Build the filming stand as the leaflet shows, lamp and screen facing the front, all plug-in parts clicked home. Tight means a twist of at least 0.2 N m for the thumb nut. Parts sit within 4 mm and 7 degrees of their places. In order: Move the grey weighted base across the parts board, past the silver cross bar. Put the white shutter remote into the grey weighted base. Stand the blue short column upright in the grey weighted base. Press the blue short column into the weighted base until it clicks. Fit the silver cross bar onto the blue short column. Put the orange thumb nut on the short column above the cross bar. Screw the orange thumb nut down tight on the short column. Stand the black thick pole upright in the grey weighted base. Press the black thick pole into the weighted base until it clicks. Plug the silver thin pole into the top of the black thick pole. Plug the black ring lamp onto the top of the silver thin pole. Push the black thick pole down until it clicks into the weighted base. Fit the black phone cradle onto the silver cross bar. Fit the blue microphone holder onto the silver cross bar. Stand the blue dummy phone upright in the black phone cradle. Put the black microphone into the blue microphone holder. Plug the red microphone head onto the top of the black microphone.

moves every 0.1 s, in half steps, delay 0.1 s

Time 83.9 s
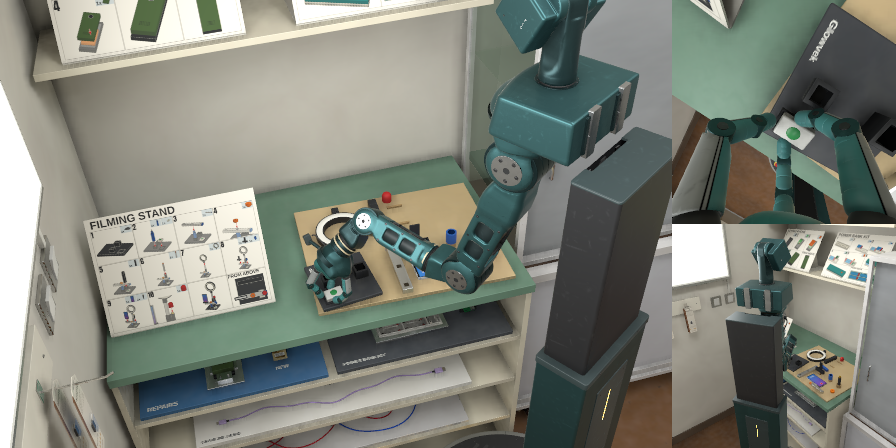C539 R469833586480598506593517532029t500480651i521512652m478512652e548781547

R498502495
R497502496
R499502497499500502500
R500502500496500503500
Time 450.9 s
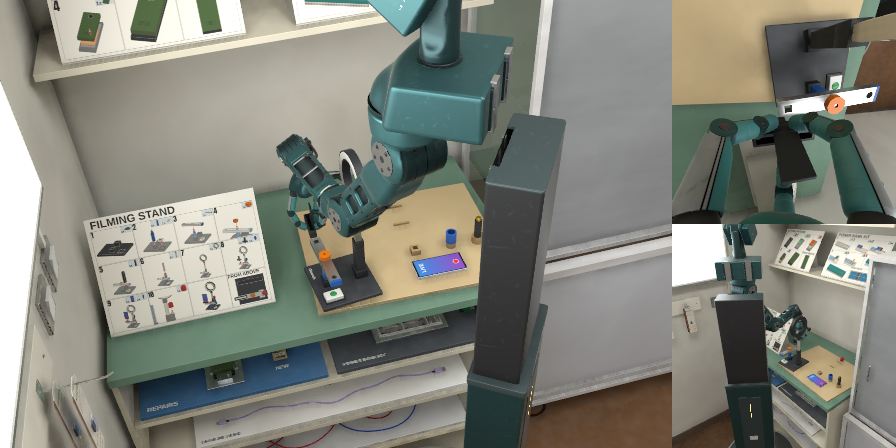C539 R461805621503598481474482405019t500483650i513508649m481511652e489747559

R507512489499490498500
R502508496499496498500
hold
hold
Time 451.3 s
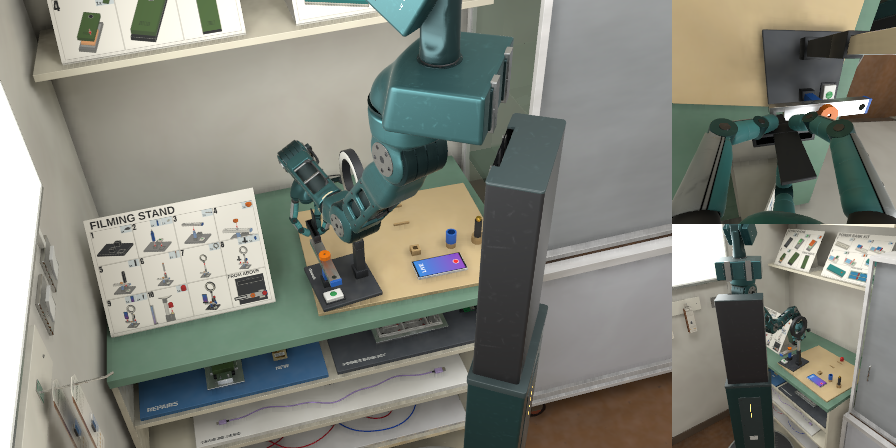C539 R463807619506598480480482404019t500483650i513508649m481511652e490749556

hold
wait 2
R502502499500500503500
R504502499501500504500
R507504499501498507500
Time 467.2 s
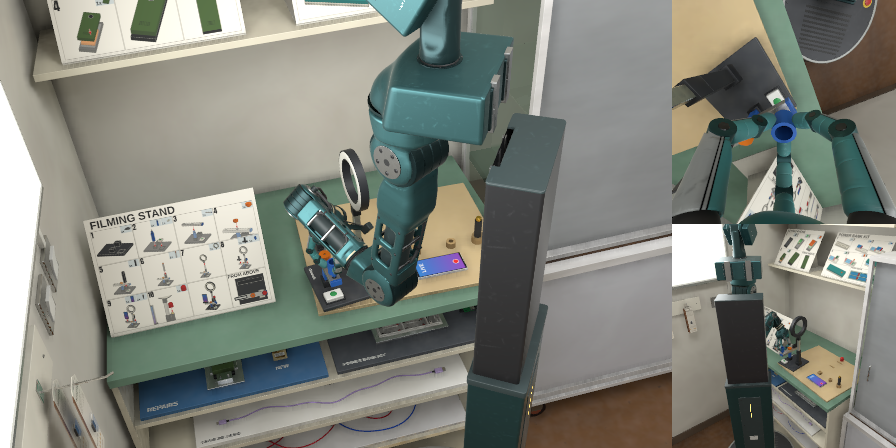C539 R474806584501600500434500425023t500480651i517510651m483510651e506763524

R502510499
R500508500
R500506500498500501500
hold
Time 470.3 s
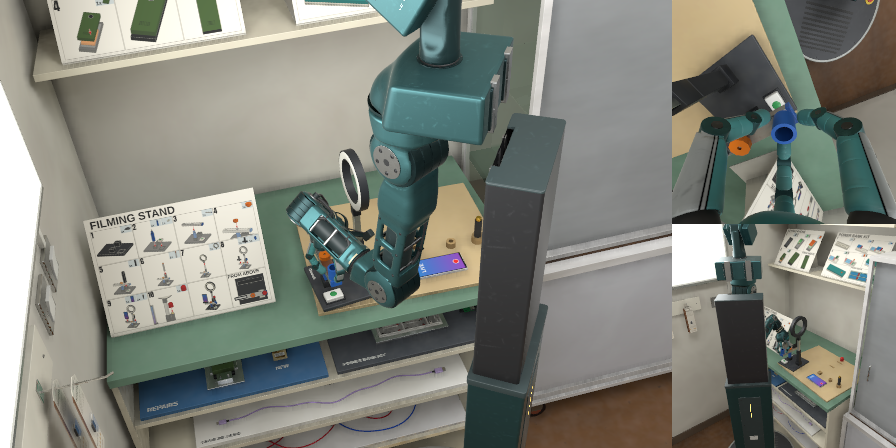C539 R474811583500600499434499425038t500472653i523513653m476514652e507764523

R502482499501502502500
R503474497503504500500
R506470495505510503500t500495500i505503500m496502500
R511470491508518506500t500489500i509505500m491505500
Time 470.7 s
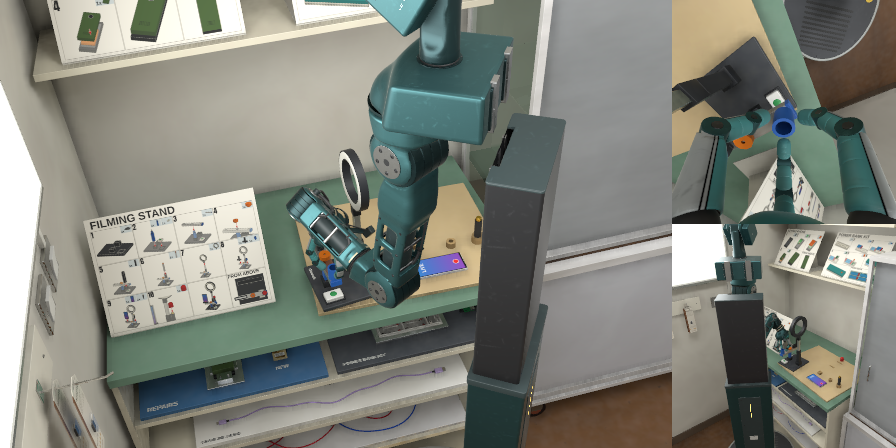C539 R475807583499600501432500426039t500472653i524514653m476514653e507764523

R518476487511526509500t500485500i513508500m487508500
R522482486511532509500t500483500i515509500m484509500
R528488487511536509500t500486500i514508500m486508500
R532494486512536508500i509505500
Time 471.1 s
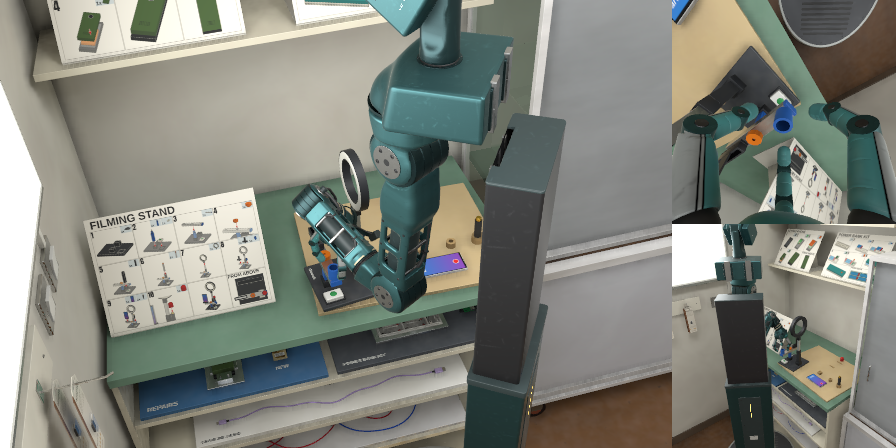C539 R478802581494599509419500441073t500454653i539522653m461522653e510764520

R538500489512536508500
R542508491512536508500
R546516492509536508500
R549522495509536508500
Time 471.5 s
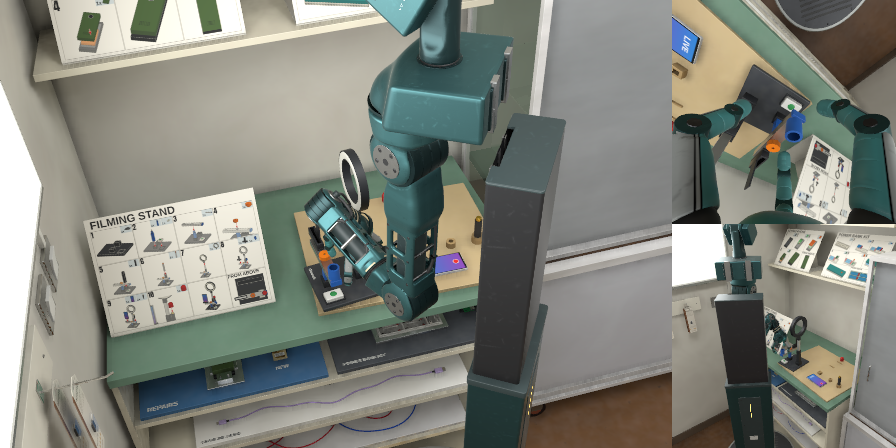C539 R486802579491598520407499464087t500448653i545526653m455526653e515765514

R551526501506536508500
R552532503506538508500
R553534507505538509500
R556534510502538509500
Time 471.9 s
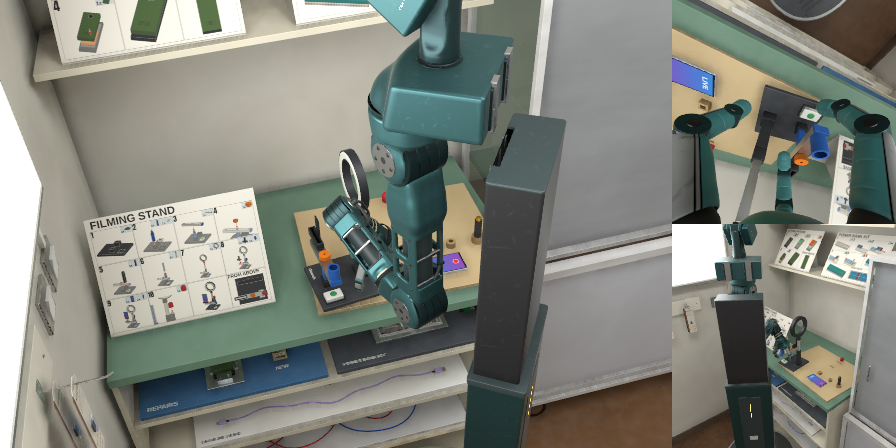C539 R496808579491596527401494489087t500448653i545526653m455526653e519764509

R559532510499536511500
R561530513498536510500
R564526516498536510500
R565524518495538510500
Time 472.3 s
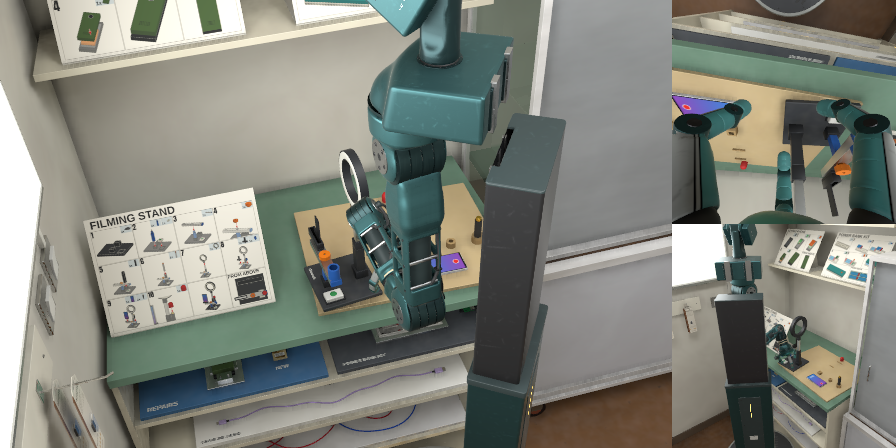C539 R509815582491595528402487515087t500448653i545526653m455526653e518764506

R564526522491538508500
R559528532488536508500
R549532542485534507500
R539538551483534504500
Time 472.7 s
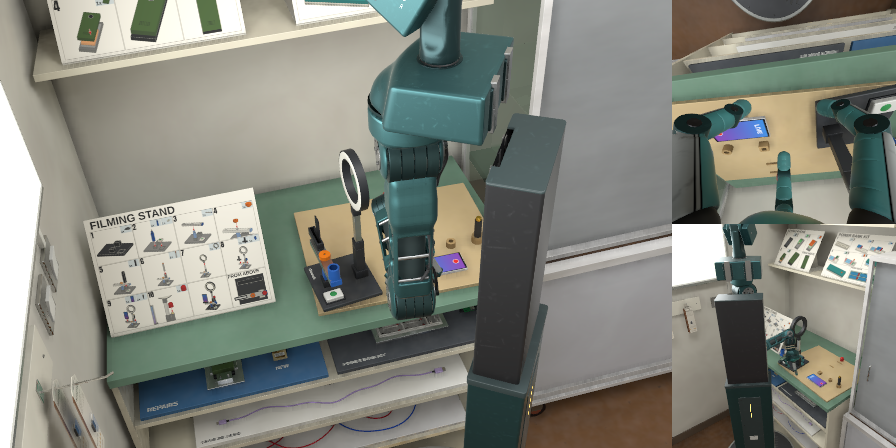C539 R521820587491597524410482541087t500448653i545526653m455526653e515765513

R525538563480534501500
R511536572479532500500
R499528572479530497500
R489518567479528494500
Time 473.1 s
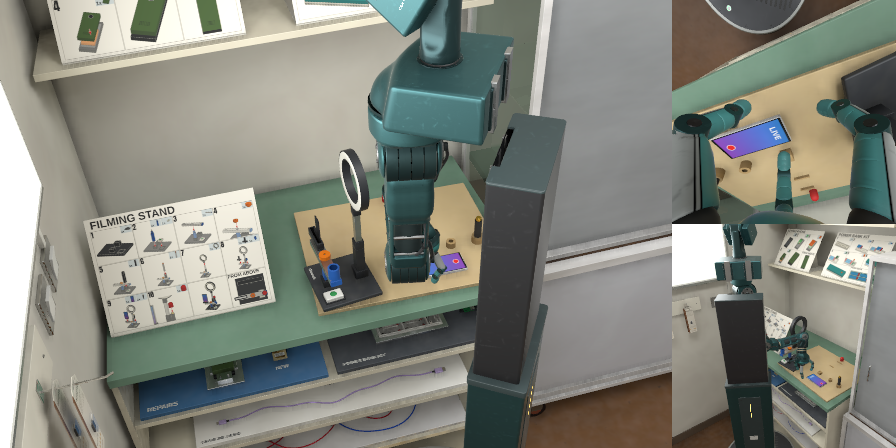C539 R526828600494599512423488563087t500448653i545526653m455526653e515762535

R485508553481524493500
R486502536485516495500
R490500516492508497500
hold
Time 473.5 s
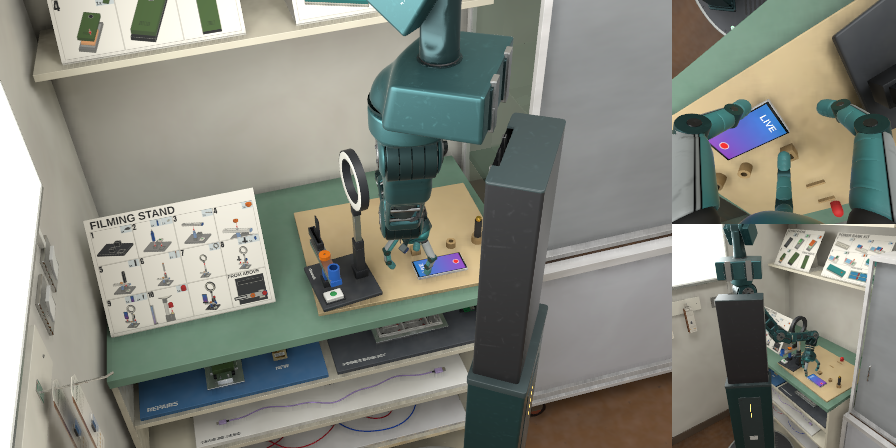C539 R523830610500600501433499574087t500448653i545526653m455526653e514752558

R500500500
R500500500500500500500
R500500500
hold
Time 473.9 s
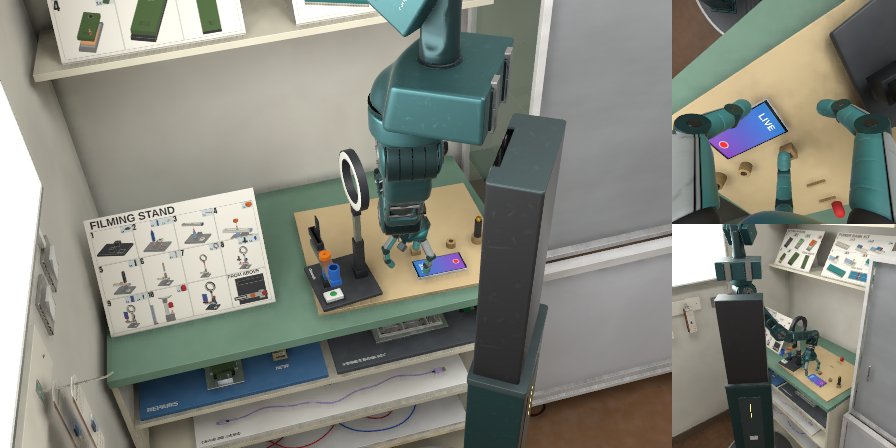C539 R523830610500600500433500575087t500448653i545526653m455526653e514751561

hold
R500504500
R502510499
R503520500
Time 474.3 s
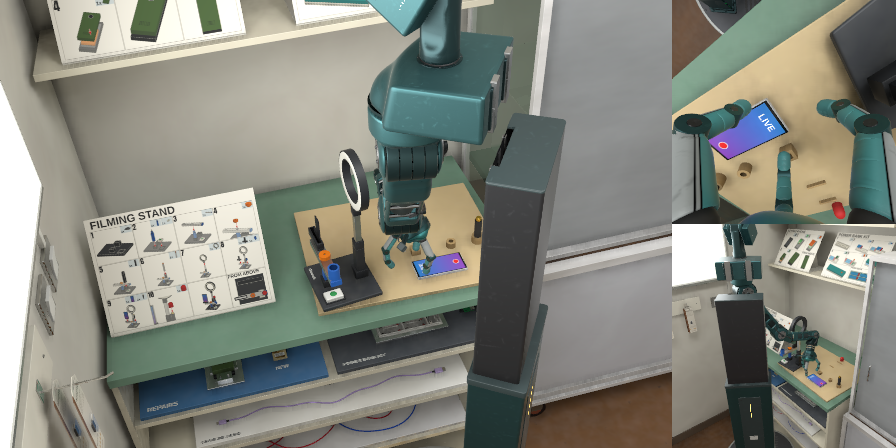C539 R523830610500600500433500574087t500448653i545526653m455526653e513751561

R503526500
R501526502
R500524500
R502518499
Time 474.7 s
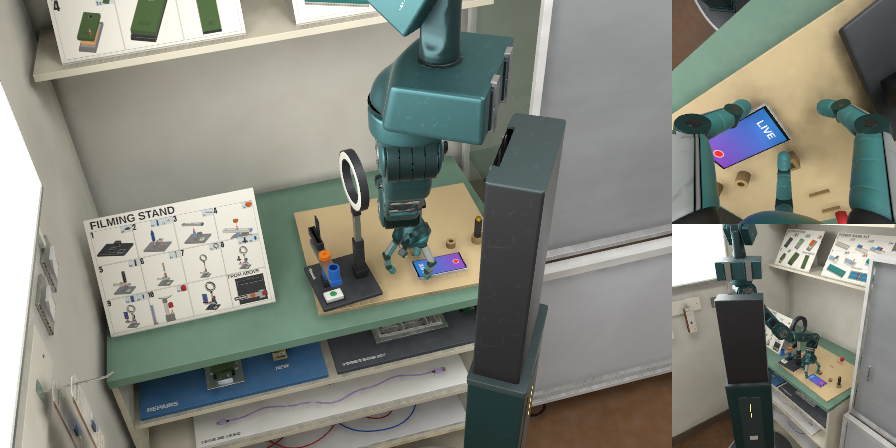C539 R523835610500600500433500574087t500448653i545526653m455526653e514749564

R502514499
R500510500
R500508500
hold
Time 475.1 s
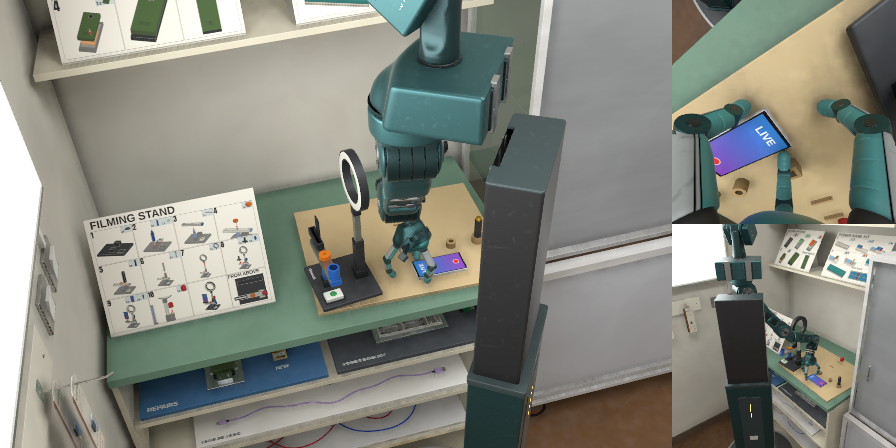C539 R524838610500600500433500574087t500448653i545526653m455526653e514747566

hold
hold
Rt500506500i495497500m505497500
Rt500511500i490494500m510494500
Rt500512500
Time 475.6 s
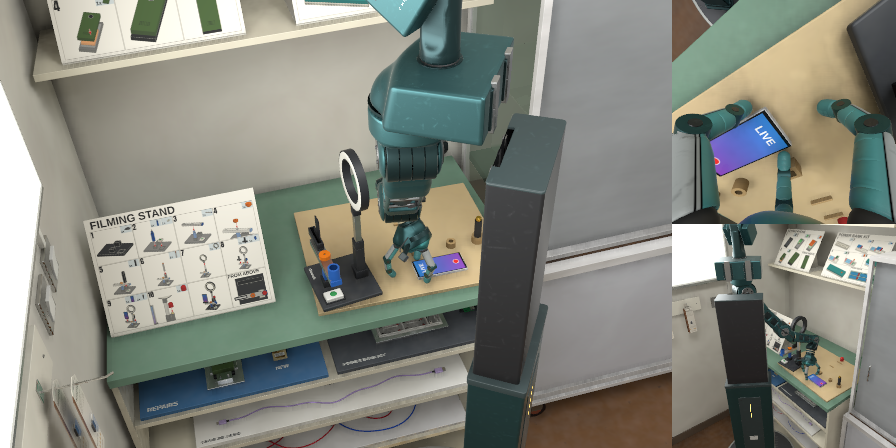C539 R524838610500600500433500574084t500451653i544526652m456525653e514747566

Rt500512500i490494500m510494500
Rt500502499i497498500m501499499
Rt500505498m506496498
Rt500508498i495497499m510494498
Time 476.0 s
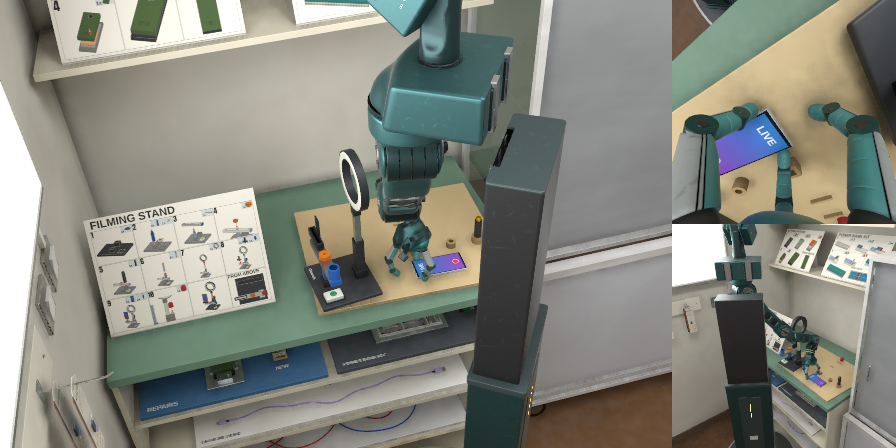C539 R524838610500600501433500574071t500457653i535520652m459524653e514747566

hold
Ri494497499m511494499
hold
hold
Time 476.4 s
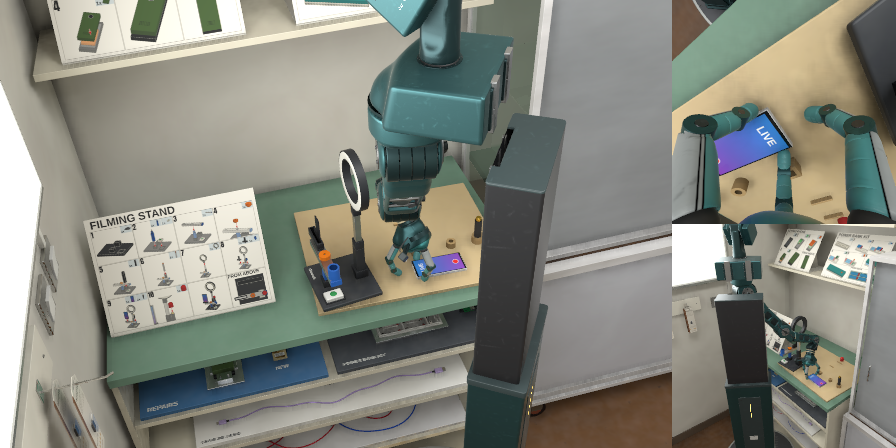C539 R524838610500600500433500574067t500457653i531518651m459524652e514747567

R500502494498494501500
R502502487498488501500
R505502478498478501500
R508504469497470500500
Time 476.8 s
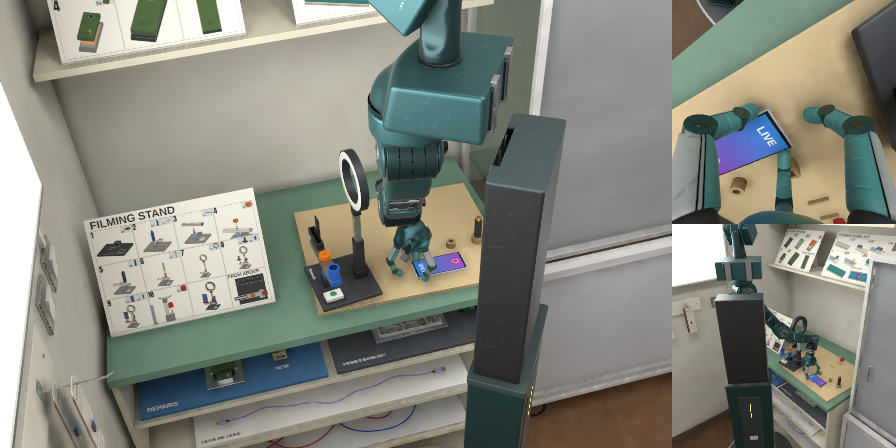C539 R524838609500600501429499571066t500458653i530517651m459524653e514748564

R510504462497464500500
R512504461497462500500
R513504463498462501500
R515504466499462498500
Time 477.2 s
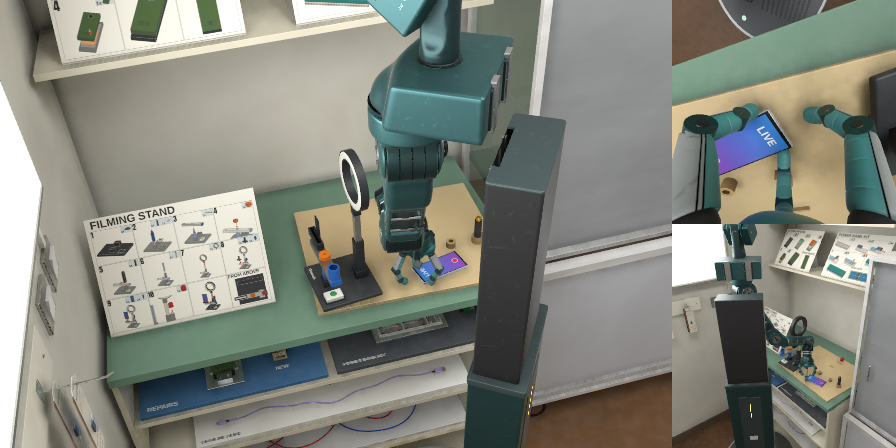C539 R526838603500600500414500551066t500458653i530517651m459524653e514756552

R520502465499462498500
R521502466497460500500
R522502468497460500500
R521502469499462498500
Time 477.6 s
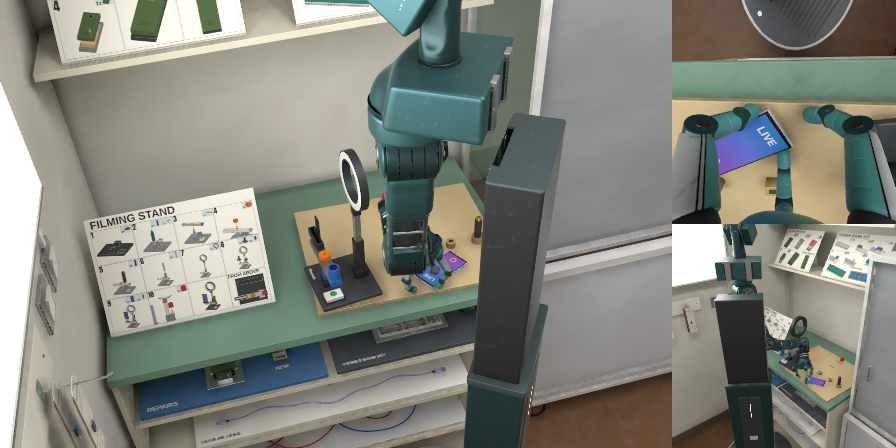C539 R530838597500600500404500526066t500458653i530517651m459524653e515761540

R522502471499462498500m512495498
R525502474499460498500m512495498
R526502475499460498500m512495498
R525502476499462498500m512495498
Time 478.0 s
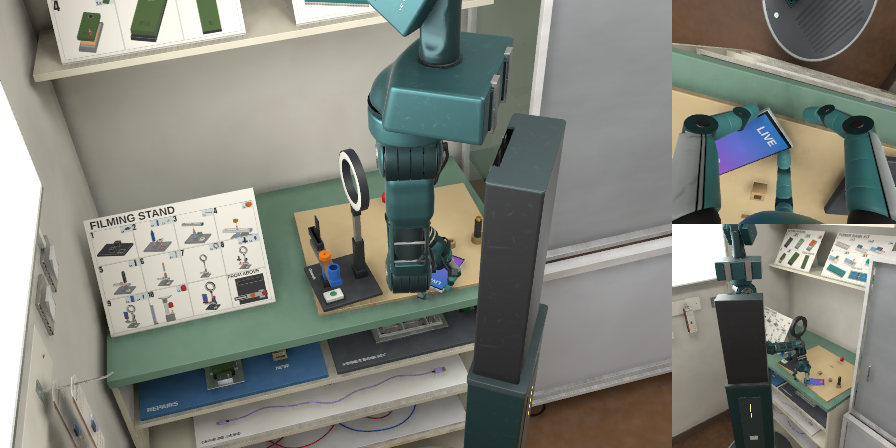C539 R535838592500600501400500499066t500458653i530517651m459524653e516763529

R526502478499462498500m512495498
R527502479499462498500m512495498
R528502481499462498500m512495499
R530502482499462498500m512495499
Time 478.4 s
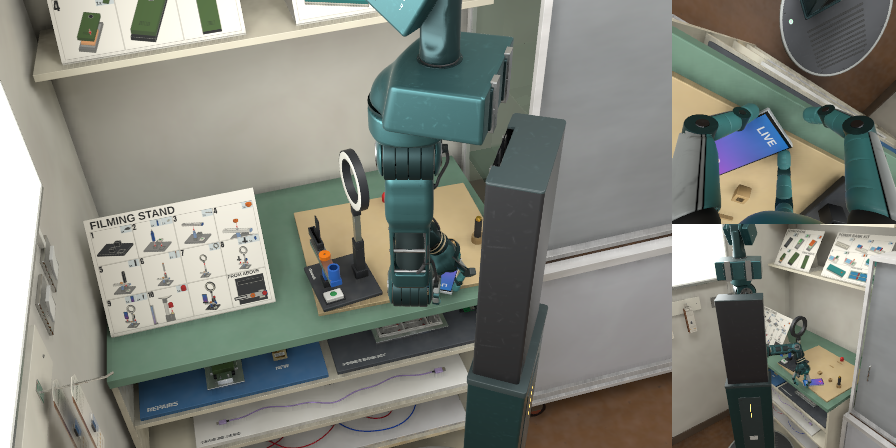C539 R540838588500600500404500473066t500458653i530517651m459524652e516764521

R530502485499460498500m512495499
R528502487499460498500m513495498
R528502489499462498500m513495498
R526502491499466498500m513496498
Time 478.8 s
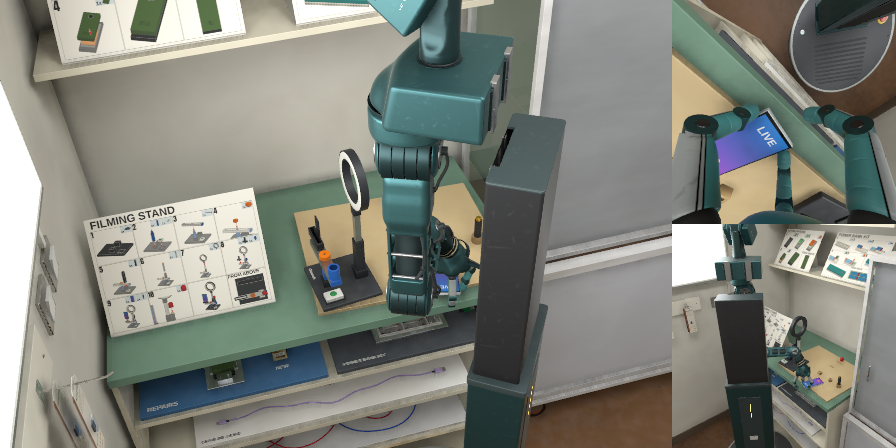C539 R545838586499600500415500448066t500458653i530517651m459524652e516765515

R520502493499474498500m513496499
R514500498502484499500m513496499
R509500498502492499500m513496499
Rm513496498
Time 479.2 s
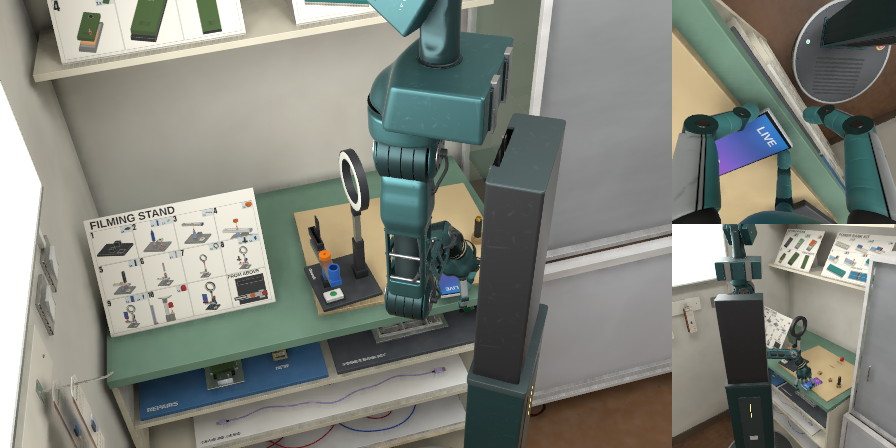C539 R549838585500600500424500435066t500458653i530517651m459524653e515765513

Rm513496498
R500502500m513496498
Rm513497498
Rm513497498
Rt500506499m510498499
Rt500502500m503499500
Rt500499500i501500500m499500500
Rt500499500i501501500
Rt500498500i502501500m499501500
Rt500498500i503502500m498501500
Rt500494500i507504500m495503500
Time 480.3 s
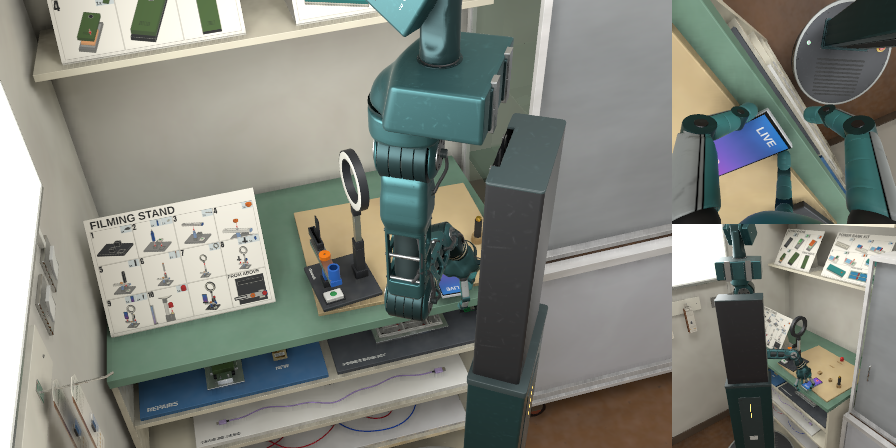C539 R549838585500600500425500434069t500456653i531518651m457525652e515765513

Rt500494500i511507501m494503500
Ri510506501m497502500
Rm501500500
Rm503499500
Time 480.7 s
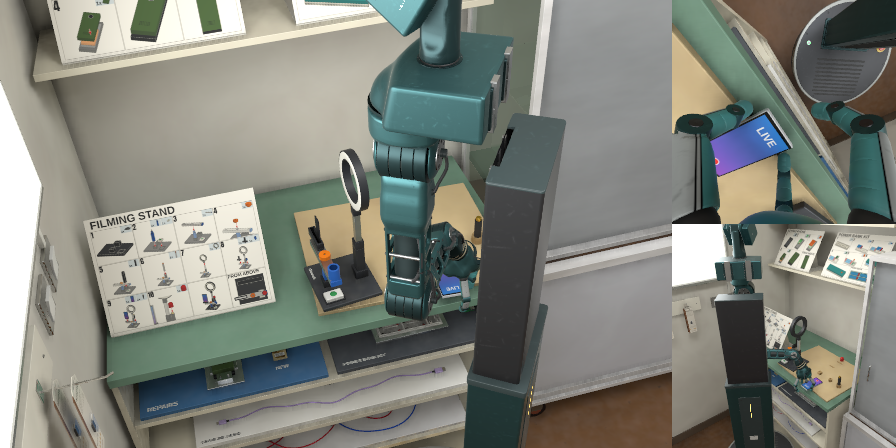C539 R549839585500600500425500434085t500450653i541523652m452528652e515765513

Rm504498500
hold
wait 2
R499502498
R497504497500502500500
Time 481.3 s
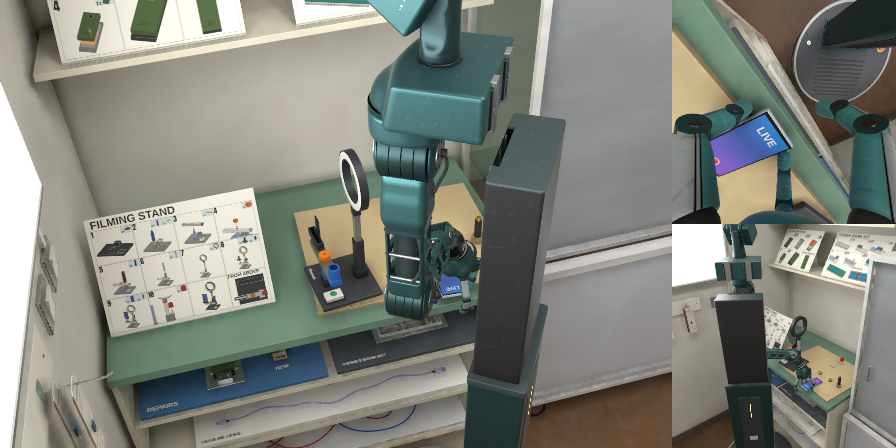C539 R549838585500600500425500434084t500449653i543525652m456525653e515765513

R496504498500504500500
R496504498
R499504498500502500500
hold
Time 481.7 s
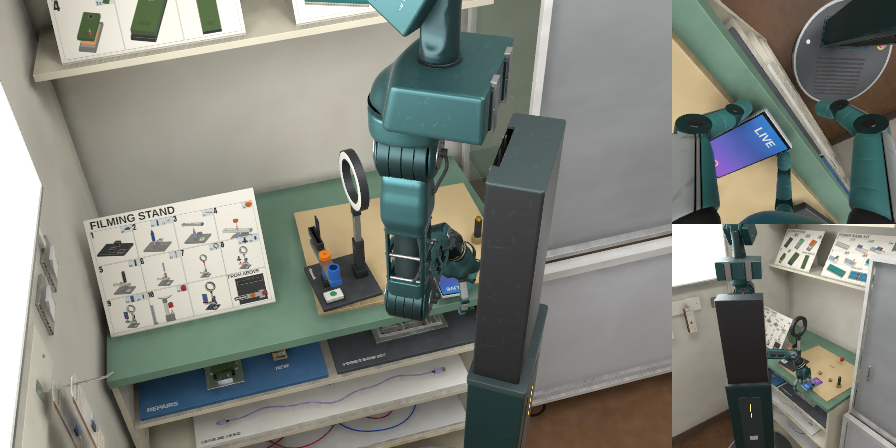C539 R549839585500600500423500436084t500449653i543525652m456525653e515765513

R500500500
hold
Rt500506500i495497500m505497500
Rt500511500i490494500m510494500
Rt500512499i490494500m510494500
Rt500501499i497498500m501499500
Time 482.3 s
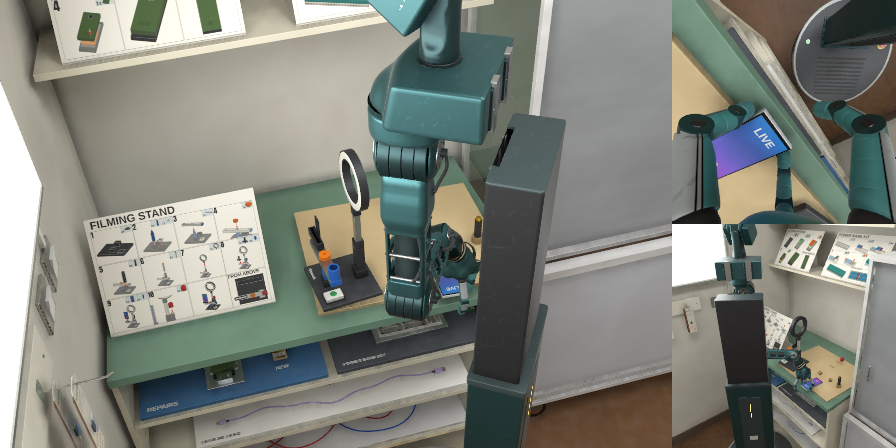C539 R549839585500600500423500436075t500454653i539523652m460523653e515765513

Rt500504499i499499500m505497499
Rt500507498i496497498m510494497
Rt500509498i494497498m511494497
Rt500511498i493496498m512493497
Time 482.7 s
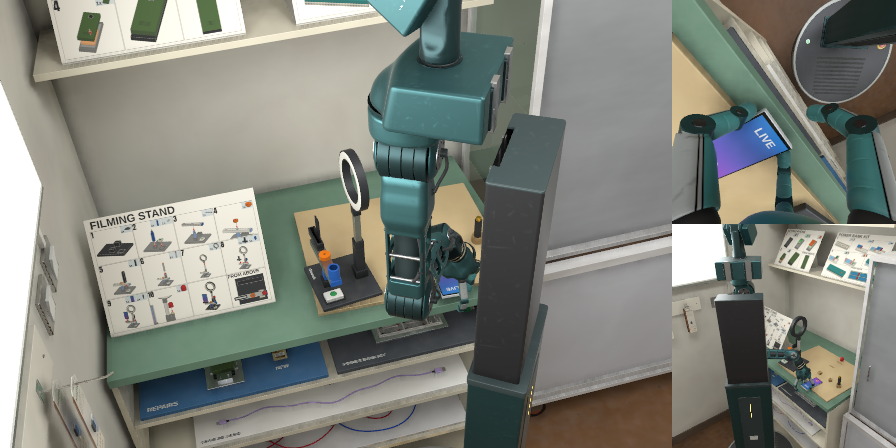C539 R549840585500600500423500436068t500455652i532519651m461523652e515765513

Rm512493498
hold
hold
R500490500
R500480503
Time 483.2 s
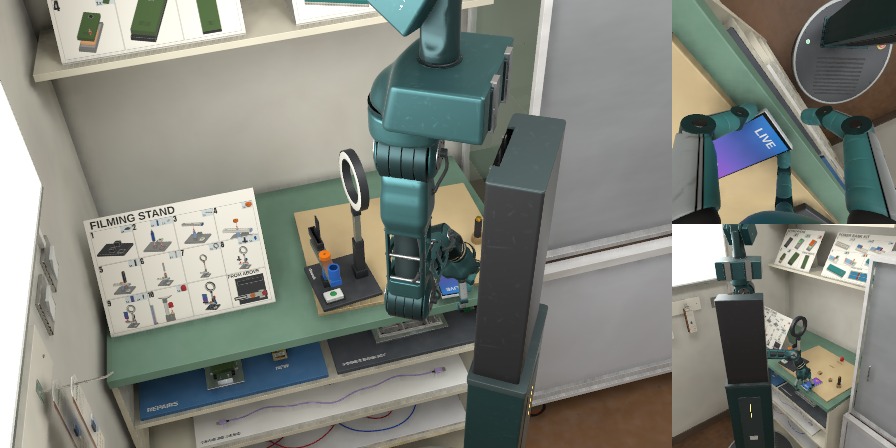C539 R549840585500600500423500436064t500456652i527516650m461523652e515765513

R498466507
R496454511
R497446518
R497444524
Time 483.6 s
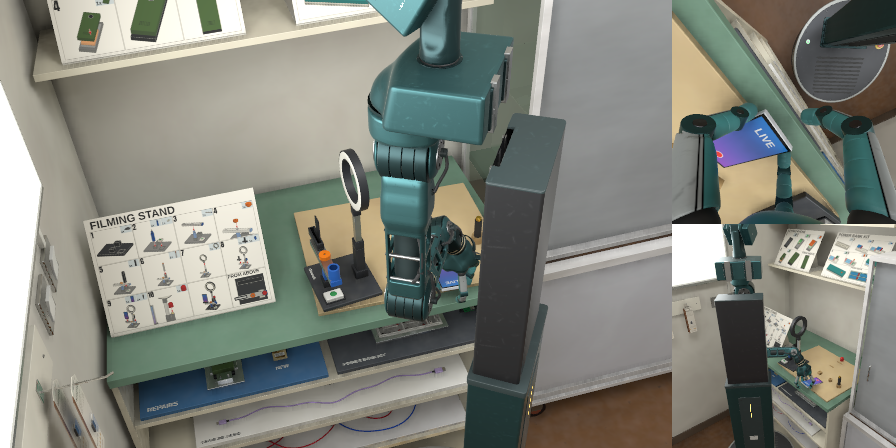C539 R548833586500600500423500436064t500456652i527516650m461523652e515765512

R496446529
R495450534
R493454538
R494456542
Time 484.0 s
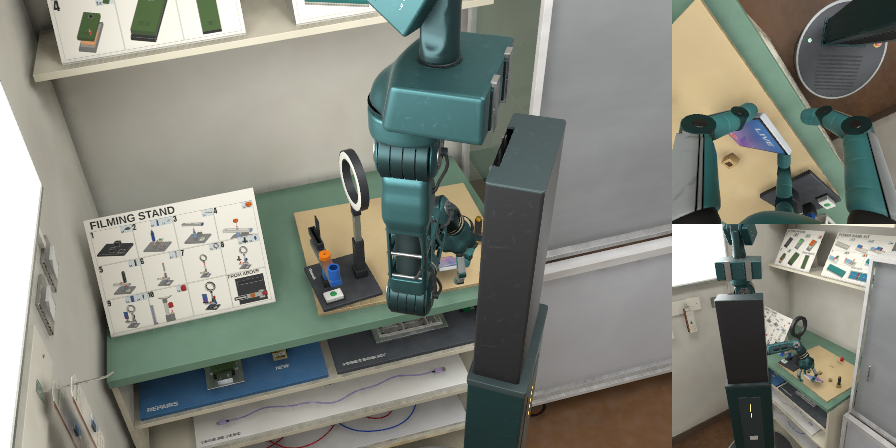C539 R548822591500600500423500436064t500456652i527516650m461523652e516765516

R493462548
R493468551497500500500
R492474549492500499500
R492476546487500498500
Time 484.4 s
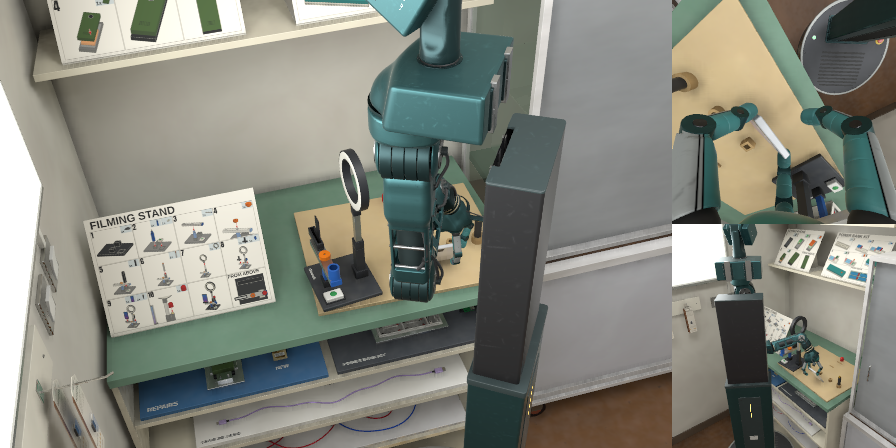C539 R546815601500600499423500436064t500456652i527516650m461523652e518764526

R494478542479500497500
R494480536472500495500
R495482534468500496500
R493482532465500496500
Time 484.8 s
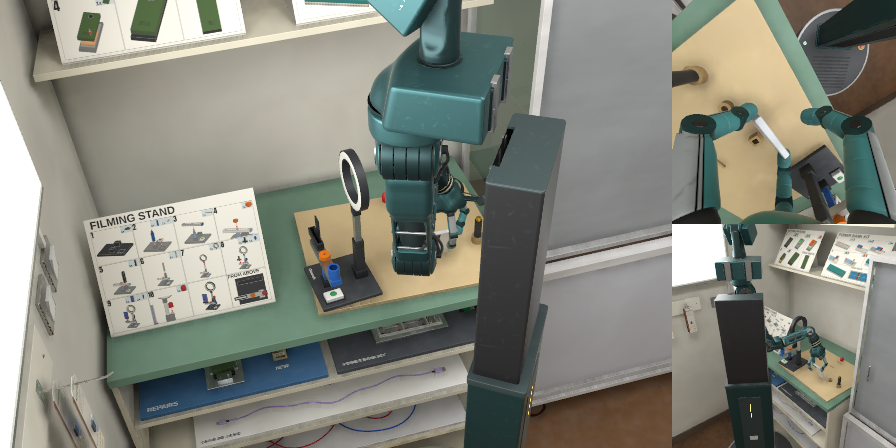C539 R545810609503599485423493437064t500456652i527516650m461523652e520760541

R495482531466500495500
R495482528468500493500
R497488521475500495500
R497490515485500497500
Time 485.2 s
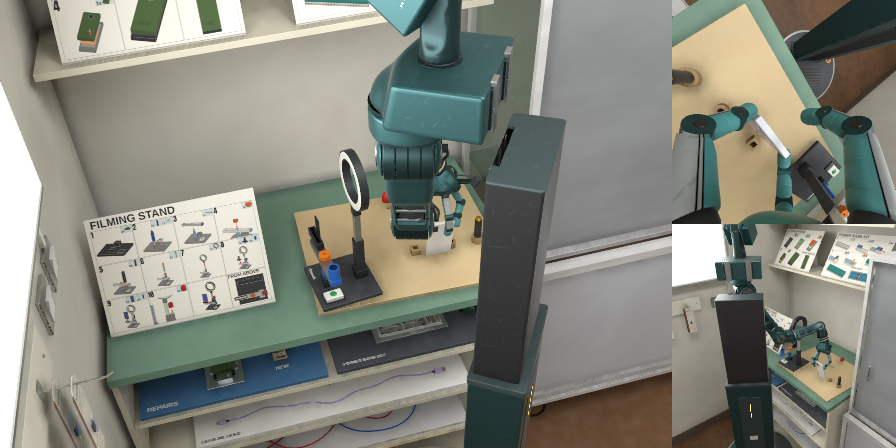C539 R544807614507592462422481440064t500456652i527516650m461523652e520751560

hold
hold
R499498498500500500500t500509498m513494497
R500498500m513494497
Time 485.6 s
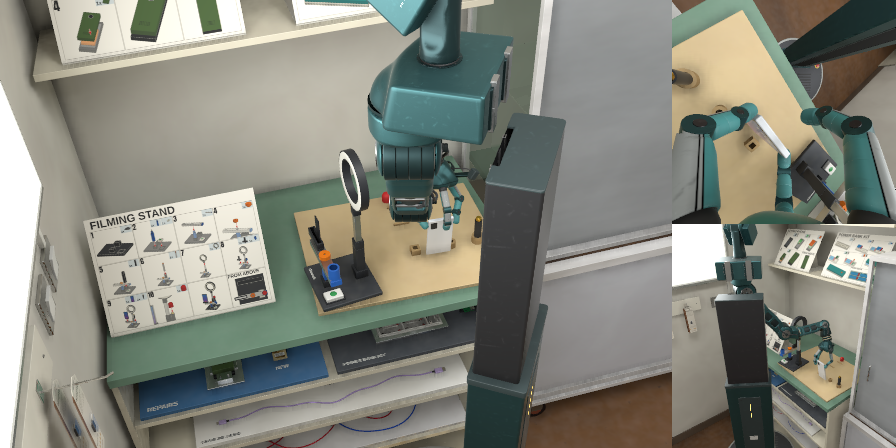C539 R544806616508589455422477442064t500456652i527516650m461523652e520747566

Rt500509499m513494498
Rm513494498
Rm513494498
Rm513494497
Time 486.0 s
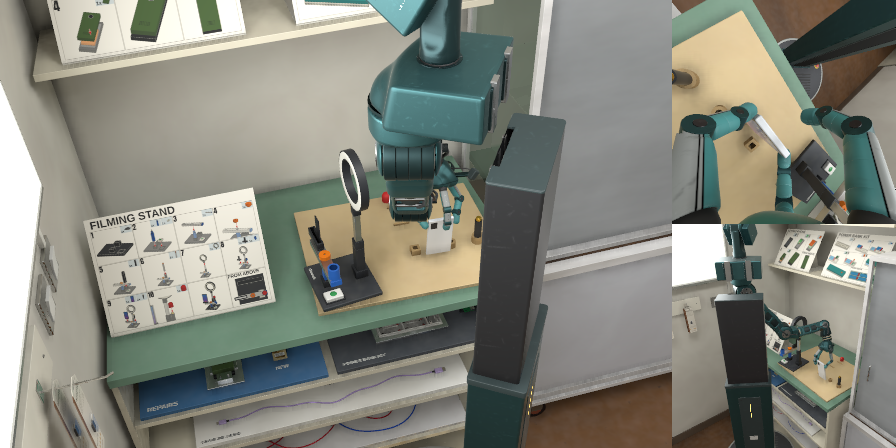C539 R543806616508589455422477442064t500456653i527516650m461523652e520747566

Rt500511498i498499500m515493497
R500494500t500517496i492495497m522489494
R500486500t500518496i491495497m523489494
R497476505503504503500m523489494
R492468509504510505500m523489494
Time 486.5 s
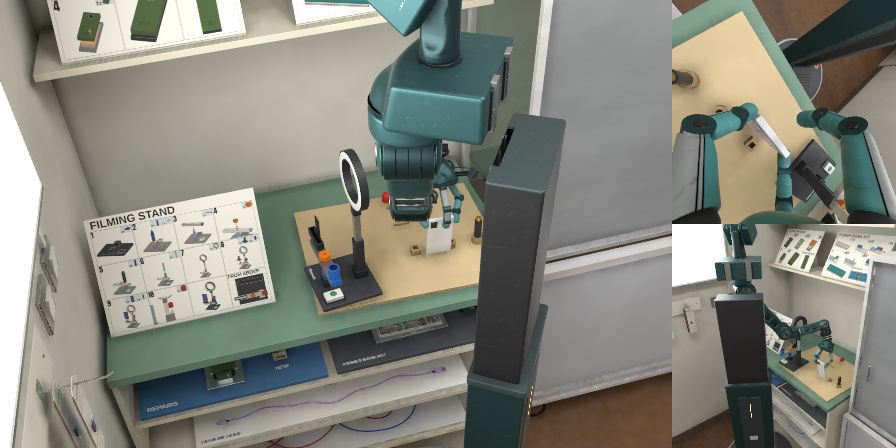C539 R544804616508589455422477442058t500456653i521512648m461522652e520747566

R489462518509520508500m523489494
R484462524512526511500m523489494
R482462531513532512500m523489494
R480462535513534512500m523489494
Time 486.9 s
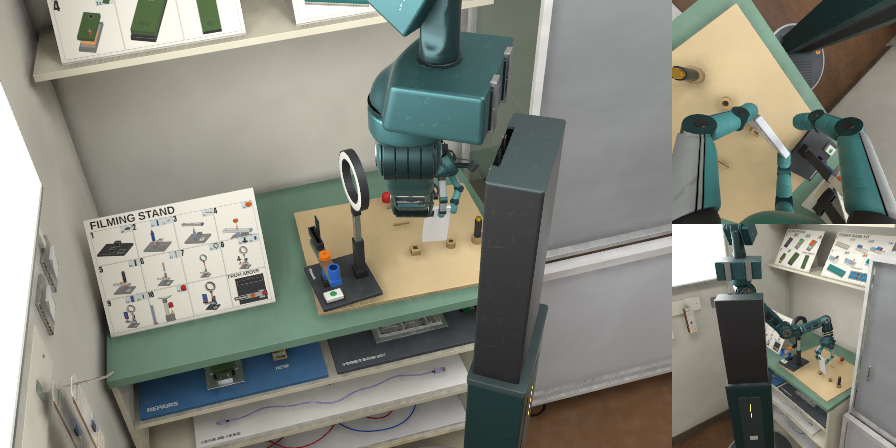C539 R541798620498592460417476450056t500457653i518510647m461522652e521745568

R479460537515534514500m523489493
R477460538515534514500m523489493
R477460538516534515500m523489494
R474460538516534515500m523489494
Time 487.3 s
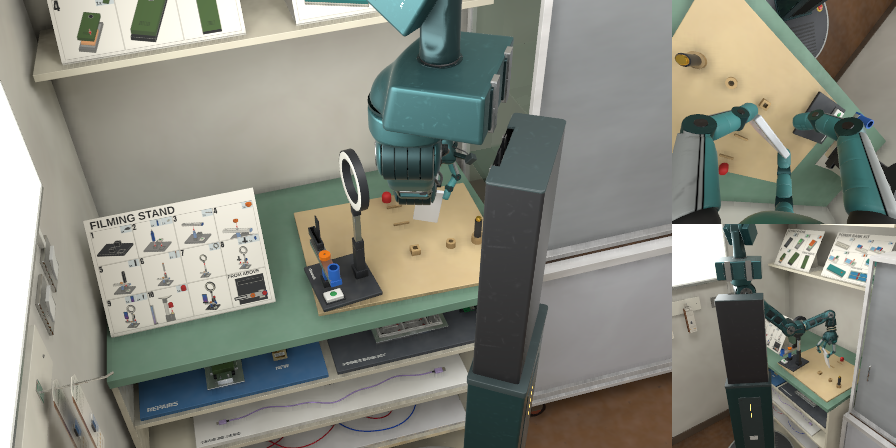C539 R536790628481594472409472469056t500457653i518510647m461522652e523740573

R473460539515534514500m523489494
R471462543513534515500m523489494
R471464543513534515500m523489494
R470464542514534517500m523489494
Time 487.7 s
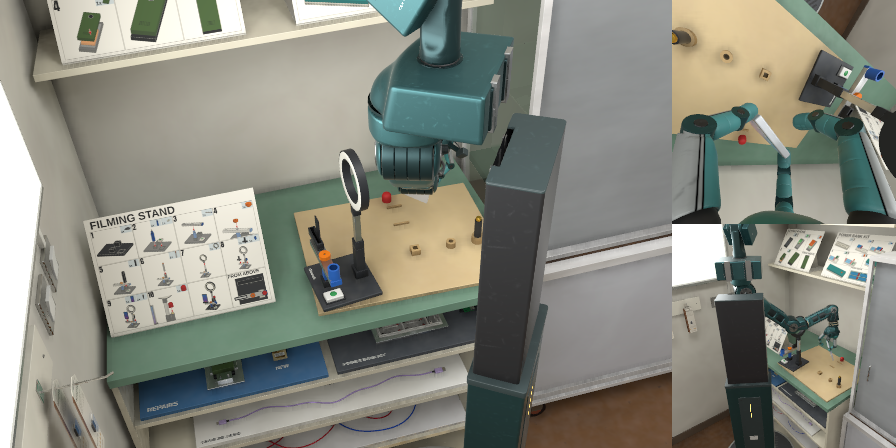C539 R530782636466593488407465488056t500457653i518510647m461522652e524736577

R468464540514534517500m523489494
R467466541513534515500m523489494
R467466541513534515500m523489494
R466468540511534517500m523489494
